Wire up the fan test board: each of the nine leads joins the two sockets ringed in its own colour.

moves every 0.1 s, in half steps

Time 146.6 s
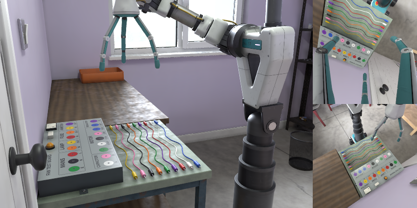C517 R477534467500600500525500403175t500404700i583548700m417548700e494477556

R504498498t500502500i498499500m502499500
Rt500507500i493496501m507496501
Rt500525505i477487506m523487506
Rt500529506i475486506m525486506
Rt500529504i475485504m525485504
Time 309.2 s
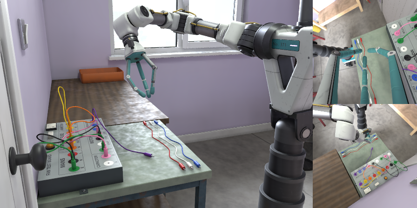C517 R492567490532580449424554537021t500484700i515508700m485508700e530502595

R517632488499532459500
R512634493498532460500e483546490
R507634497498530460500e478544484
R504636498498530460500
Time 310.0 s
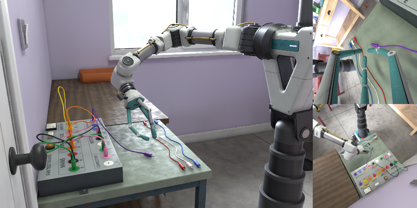C517 R494604488544564437462577552021t500484700i515508700m485508700e523517589

R504536498
hold
R502504499500500500500
hold
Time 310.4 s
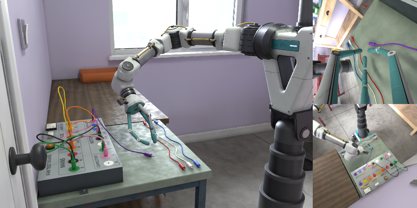C517 R494609488544564437464577553021t500484700i515508700m485508700e522519589

hold
hold
R495486489500490500500
R486478478500480500500
R475478467501470502500e448496427
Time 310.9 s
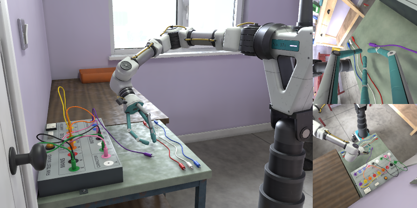C517 R493608487547564439462577551021t500484700i515508700m485508700e520519586

R470486461501464502500e440500408
R471492458501460502500
R471498458500460500500
R476508465500468500500
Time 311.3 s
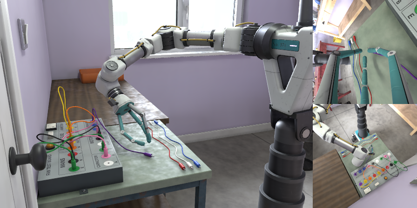C517 R489607482558564450451576542021t500484700i515508700m485508700e511519571

R483514472500476500500
R492514482
hold
hold
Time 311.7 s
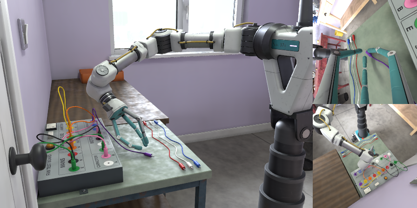C517 R487609479563564456448577537021t500484700i515508700m485508700e507522562

R501500497
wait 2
R502498499
hold
R504508505
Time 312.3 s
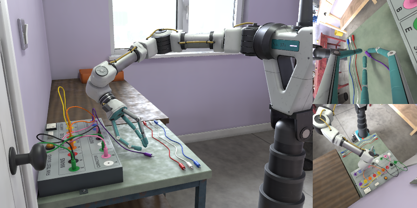C517 R487609478563564456447577537021t500484700i515508700m485508700e506522561

R509526511500498500500
R510542513
R508548509
R504540505
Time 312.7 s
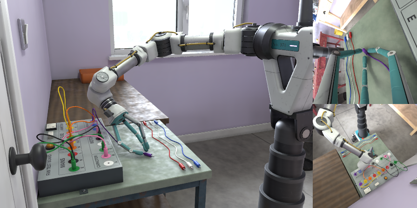C517 R487616480563564457447577536021t500484700i515508700m485508700e507525561

R503526501e496514486
hold
R504504498i500503500
R504502498501498502500m501504501
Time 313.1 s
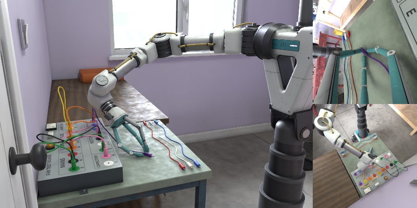C517 R487618481563564456447577536019t500484700i515505699m485505699e506526560

Ri500505501m501505501
Ri500506501m501506501
R504502498t500497500i486495497m514495497
Ri476490490m524491490
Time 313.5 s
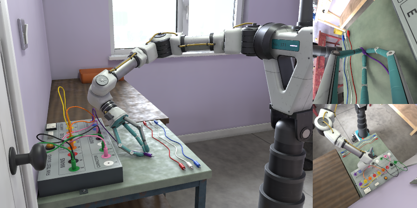C517 R487618481563565457446576536012t500482700i508503698m492503698e506526560

Ri480491491m519491491
Rt500499500i483495492m517495492
Ri484500494m517500494
hold
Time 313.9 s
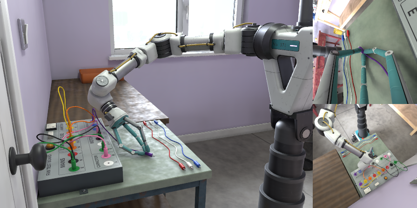C517 R487618481563565457446576536010t500480700i507499696m493499696e506526560

hold
hold
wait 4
R503452501500496509500
R503408503497488519500
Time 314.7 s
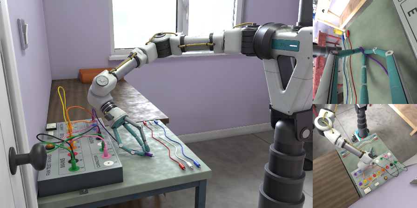C517 R487617481563565457446576536010t500480700i508500696m494500696e506525561

R501370508495482528500e520420550
R502358514496476535500e525414552
R496358521495474539500e530418553
R492360527495472539500
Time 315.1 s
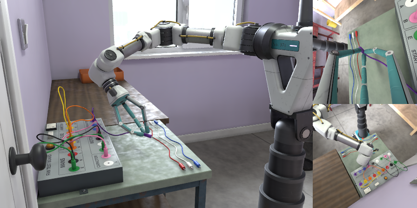C517 R486597483555574462430566527010t500480700i508500696m494500696e510512569

R486362537494472542500
R481366546494472542500e537442549
R473372553494472542500e541446550
R466378561496472541500
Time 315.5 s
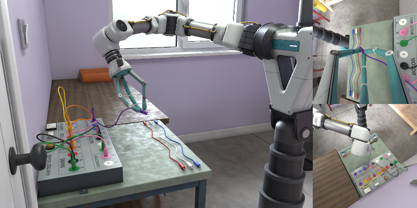C517 R482577490542585467413548513010t500480700i508500696m494500696e517502578

R456386565495472539500
R448394571495474539500
R438404573496474541500
R431414576494474542500
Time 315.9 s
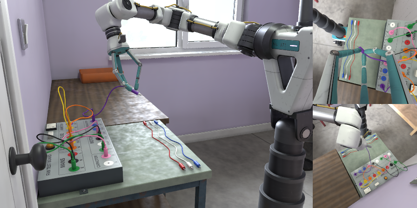C517 R473560501527591470404528499010t500480700i508500696m494500696e522497585

R422422576494472542500e521492523
R415430575494472542500e516490517
R406440570496472541500
R400450566497472543500
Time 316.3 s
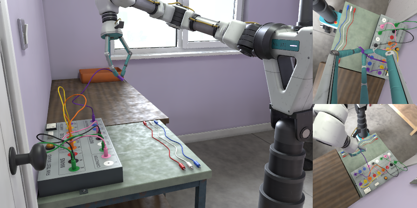C517 R458549513510595469402505483010t500480700i508500696m494500696e526496588

R393460560497474543500
R387468556497474543500
R384476549495474544500
R379486542495472544500e483508481
